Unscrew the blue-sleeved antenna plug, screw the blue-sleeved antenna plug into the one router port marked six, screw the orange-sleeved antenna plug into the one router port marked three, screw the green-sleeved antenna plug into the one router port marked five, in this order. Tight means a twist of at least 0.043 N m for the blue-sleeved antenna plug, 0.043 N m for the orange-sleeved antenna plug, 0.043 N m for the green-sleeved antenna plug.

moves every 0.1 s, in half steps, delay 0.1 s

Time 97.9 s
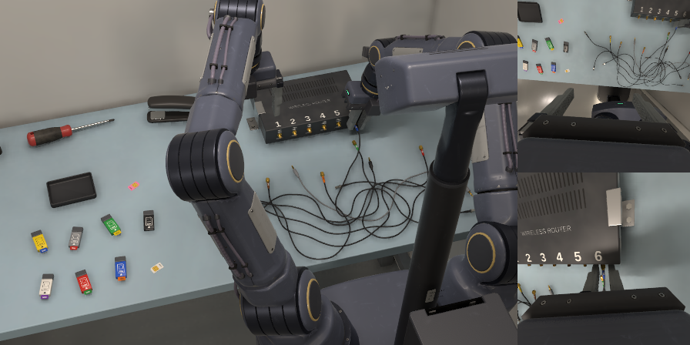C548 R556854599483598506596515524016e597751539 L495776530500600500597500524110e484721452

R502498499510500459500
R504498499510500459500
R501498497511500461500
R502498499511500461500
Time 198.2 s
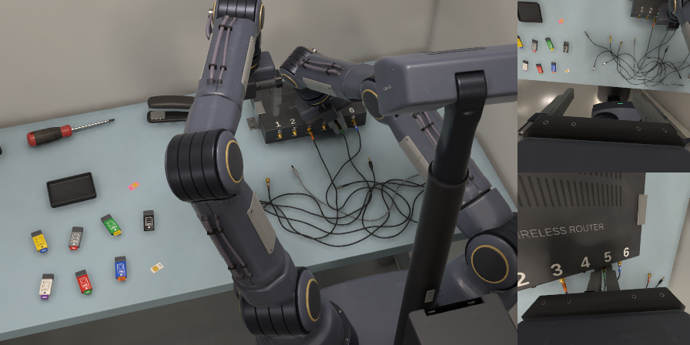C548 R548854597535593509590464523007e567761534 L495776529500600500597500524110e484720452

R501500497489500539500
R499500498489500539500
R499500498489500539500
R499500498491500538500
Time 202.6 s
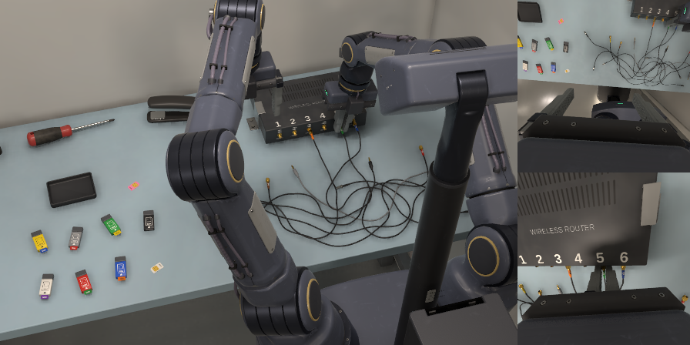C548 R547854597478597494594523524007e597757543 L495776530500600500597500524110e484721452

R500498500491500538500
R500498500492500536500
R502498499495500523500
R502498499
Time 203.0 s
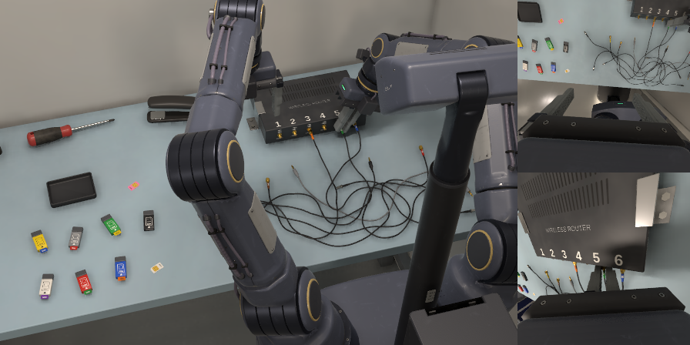C548 R547854597453587488585549521007e609761547 L495776530500600500597500524110e484721452

hold
hold
R502498499501502497510
R502498499503500495509
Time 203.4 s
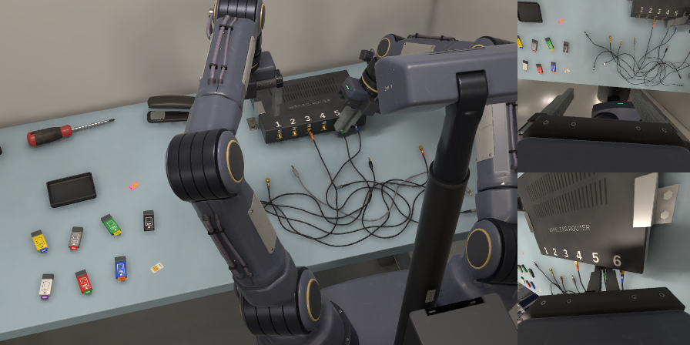C548 R547854597452587488584550521007e609761547 L495776530500600500597500524110e484721452

R502498499503500484500
R501500497506500473500
R499500498510500465500
R501500497511500461500
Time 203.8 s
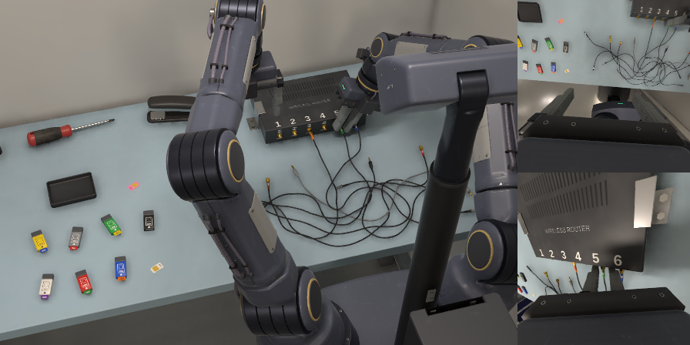C548 R547854597464593491590537523016e601757544 L495776530500600500597500524110e484721452

R501498497510500459500
R502498499509500462500
R502498499511500461500
R503500497510500459500
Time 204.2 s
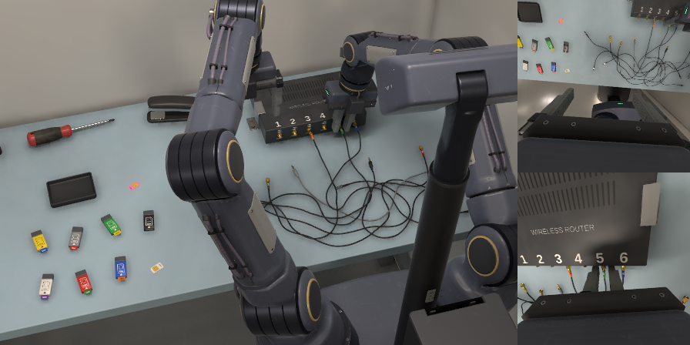C548 R548854597491600498597509524016e586756540 L495776530500600500597500524110e484721452

R503498497511500461500
R502498499511500461500
R502498499511500461500
R502500499510500459500
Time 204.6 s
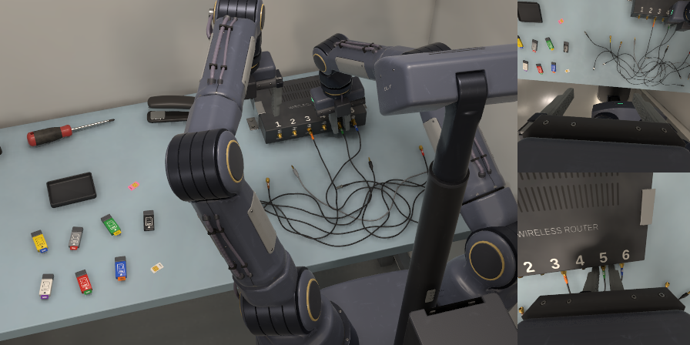C548 R548854598520598505595480524016e571759536 L495776530500600500597500524110e484721452

R504500499510500459500
R503498497509500462484
R503498497507500475500
hold
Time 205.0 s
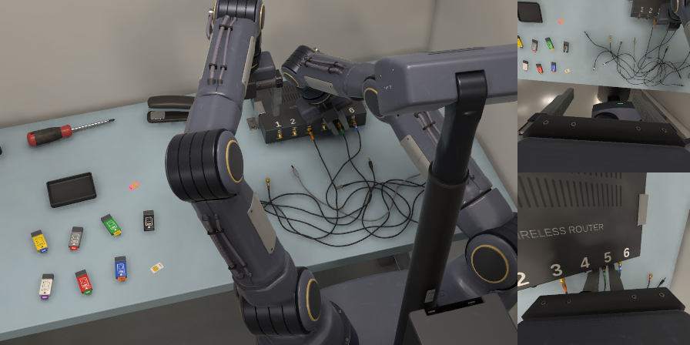C548 R548854597546588511586453522016e560766532 L495776530500600500597500524110e484721452

R502498499497500511500
R500500500493500530500
R499500498490500541500
R500500500490500543500
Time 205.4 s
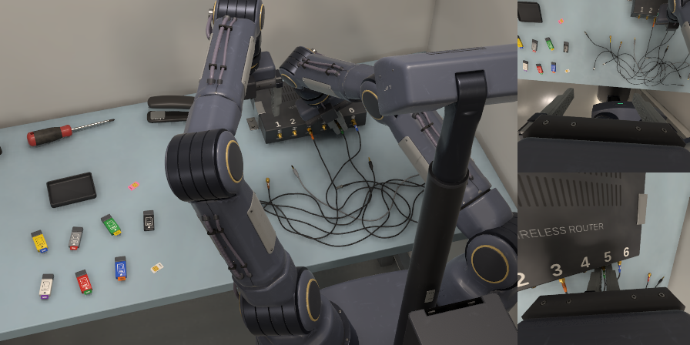C548 R548854597536593509590463523007e567761534 L495776529500600500597500524110e484720452

R500500500490500541500
R500498500491500538500
R500498500491500538500
R500498500491500538500
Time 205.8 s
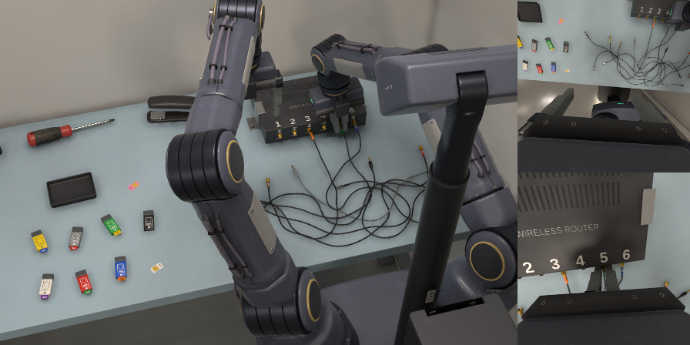C548 R548854597507600502597493524007e581756539 L495776530500600500597500524110e484721452

R500498500490500541500
R500498500491500538500
R500498500491500538500
R500498500491500538500
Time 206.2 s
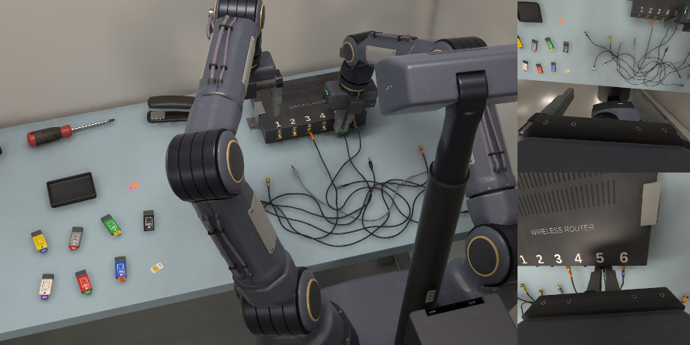C548 R547854597479598494595522524007e596756543 L495776530500600500597500524110e484721452

R500498500490500541500
R500498500492500536500
R502498499495500523500
R502498499499500509500
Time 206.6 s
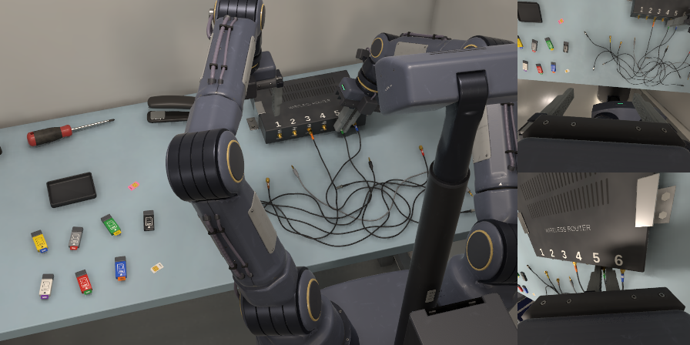C548 R547854597453588488585548521007e609761547 L495776530500600500597500524110e484721452

hold
hold
R502498499501500497510
R502498499503500495509
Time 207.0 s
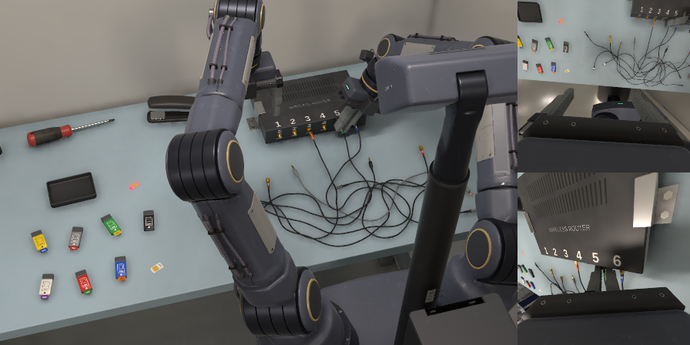C548 R547854597452587488584550521007e609761547 L495776530500600500597500524110e484721452

R502498499503500484500
R501500497506500473500
R499500498510500465500
R501498497511500461500
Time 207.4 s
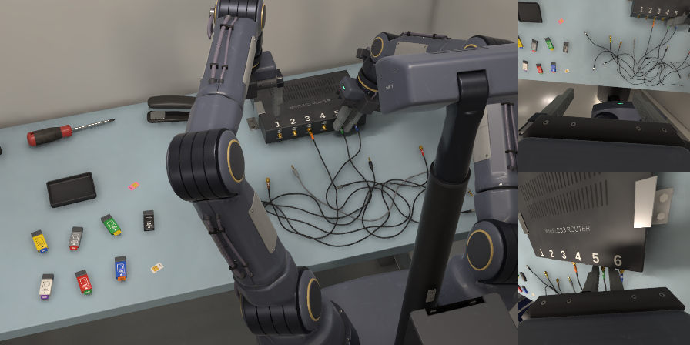C548 R548854597464593491590537523016e601758544 L495776530500600500597500524110e484721452

R501498497510500459500
R501500497510500459500
R502500499511500461500
R504498499511500461500
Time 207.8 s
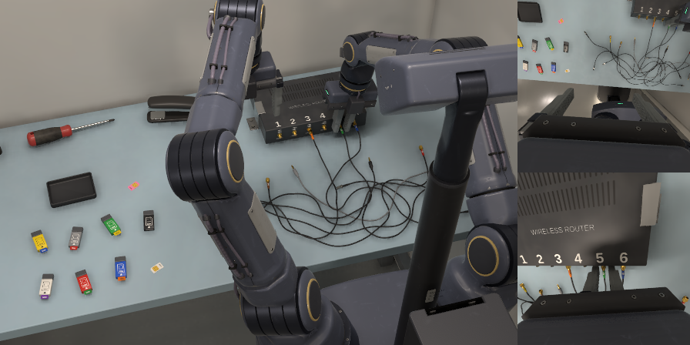C548 R548854597492600498597508524016e586756540 L495776530500600500597500524110e484721452

R502498499511500461500
R501498497511500461500
R502498499511500461500
R504498499510500459500
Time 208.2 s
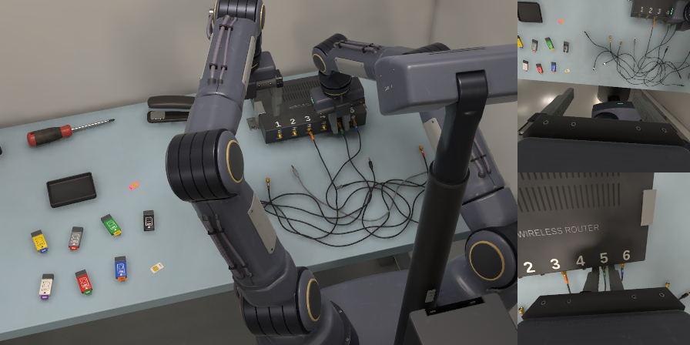C548 R548854597519598505595480524016e571759536 L495776530500600500597500524110e484721452

R504500499510500459500
R503498497509500463484
R501498497507500475500
hold
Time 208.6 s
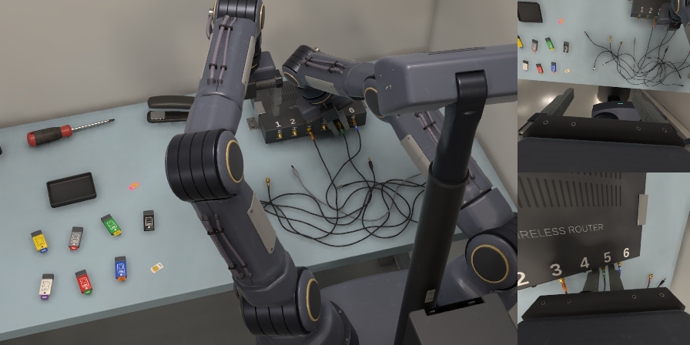C548 R548854597545589511586454522016e560766532 L495776530500600500597500524110e484721452

R502500499497500511500
R502500499493500530500
R502500499491500538500
R502500499490500541500
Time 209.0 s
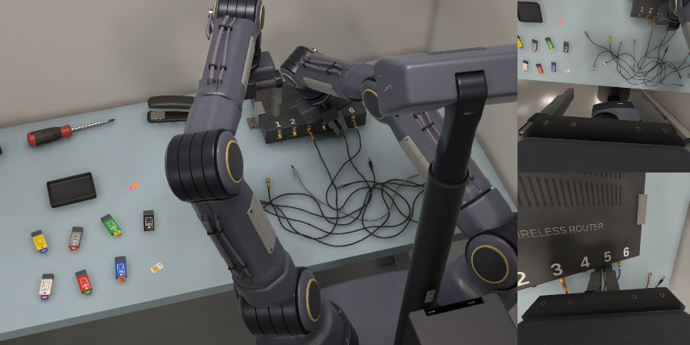C548 R548854597535593509590464523007e567761534 L495776529500600500597500524110e484720452

R500500500490500541500
R500500500491500538500
R500500500491500538500
R500500500490500541500
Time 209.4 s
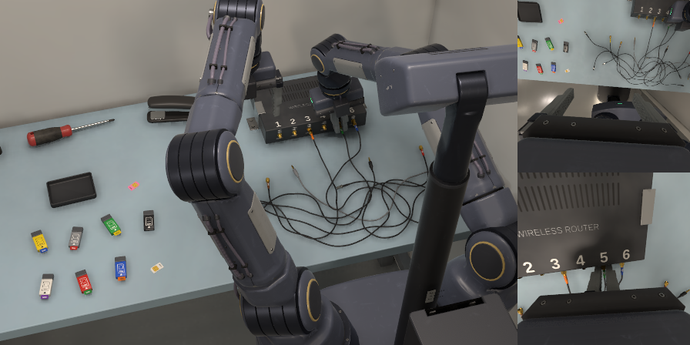C548 R548854597507600502597492524007e581756539 L495776530500600500597500524110e484721452

R500500500490500541500
R500500500491500538500
R500500500491500538500
R500500500492500540500
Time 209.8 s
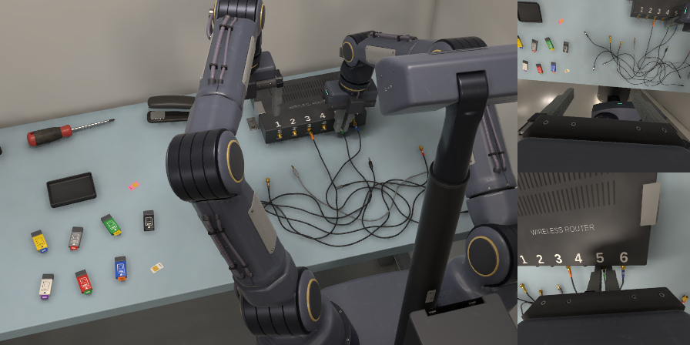C548 R548854597479598494595522524007e596756543 L495776530500600500597500524110e484721452

R500498500490500541500
R500498500491500537500
R500498500495500523500
hold
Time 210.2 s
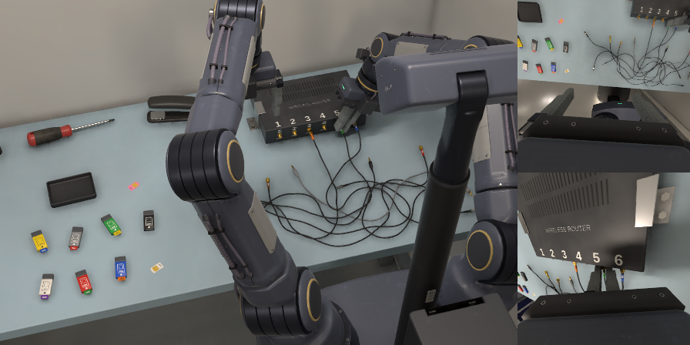C548 R547854597453587488585549521007e609761547 L495776530500600500597500524110e484721452

hold
hold
hold
R500500500502500499510
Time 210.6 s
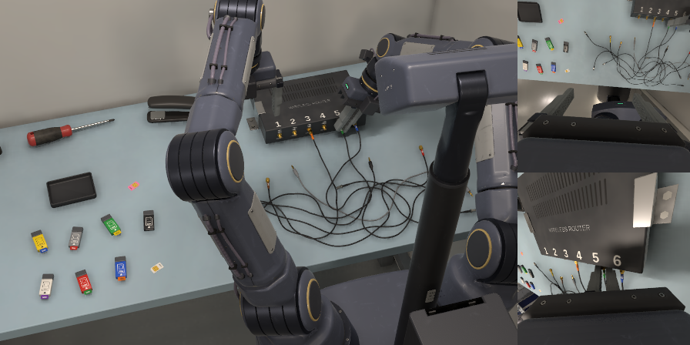C548 R547854597452587488584549521007e609761547 L495776530500600500597500524110e484721452

R502500499503500497509
R502500499503500484500
R502500499506500473500
R499498498510500465500
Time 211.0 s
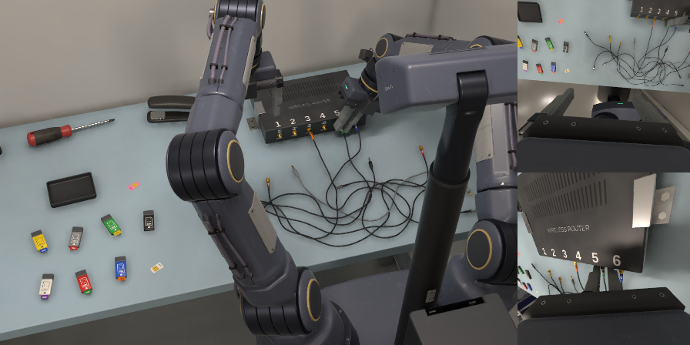C548 R548854597459590489588543522016e604759545 L495776530500600500597500524110e484721452

R501498497511500461500
R501498497511500461500
R501500497511500461500
R502498499511500461500
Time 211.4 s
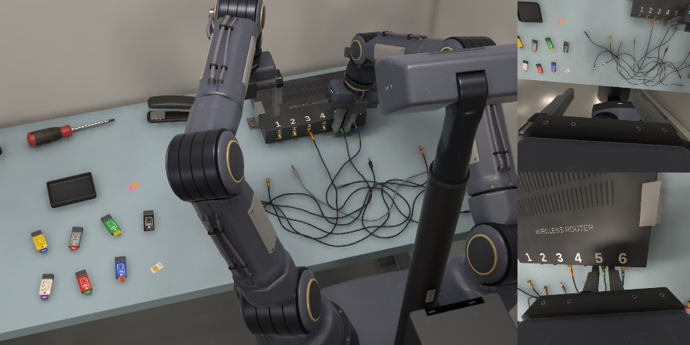C548 R548854597485599496596516524016e590755541 L495776530500600500597500524110e484721452

R502498499511500461500
R502498499510500459500
R503500497510500459500
R504500499511500461500
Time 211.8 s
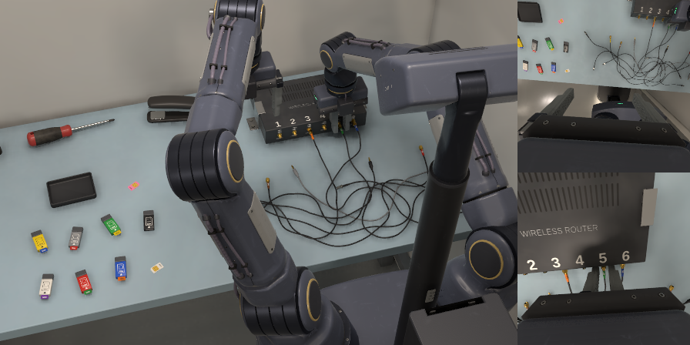C548 R548854597513599503596486524016e574758537 L495776530500600500597500524110e484721452

R504498499511500461500
R502498499511500461500
R501498497509500463484
R501500497507500475500
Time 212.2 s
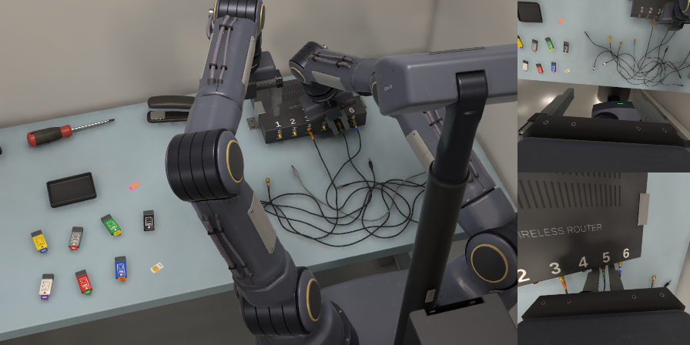C548 R548854598540591510588458522016e561765533 L495776530500600500597500524110e484721452

hold
R504498499497500511500
R504498499493500530500
R499500498490500541500
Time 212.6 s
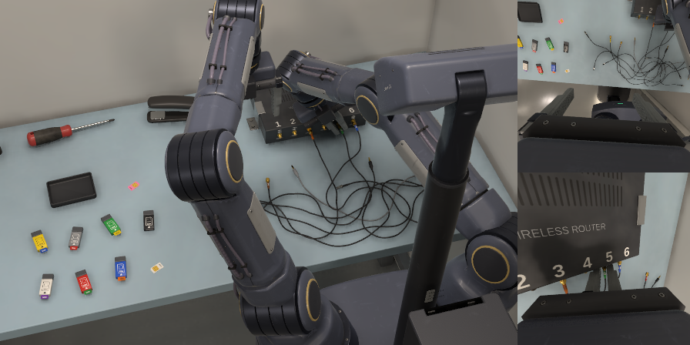C548 R548854597542590511587457522008e564763533 L495776530500600500597500524110e484720452

R499498498490500541500
R499498498490500541500
R499498498489500539500
R499498498489500539500
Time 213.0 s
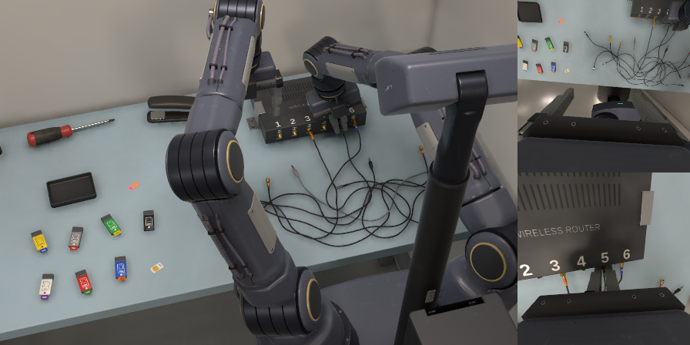C548 R548854597514599504596486524007e578757538 L495776530500600500597500524110e484721452

R499498498491500538500
R499498498491500538500
R499498498489500539500
R499498498489500539500
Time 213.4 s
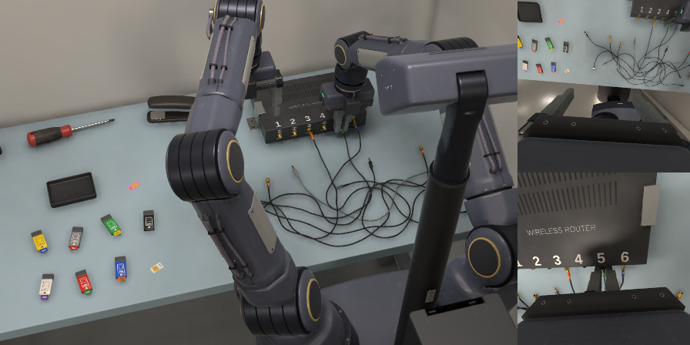C548 R548854597485599497596515524007e593756542 L495776530500600500597500524110e484721452

R501498497489500539500
R501498497491500538500
R501498497492500534500
R502498499495500523500
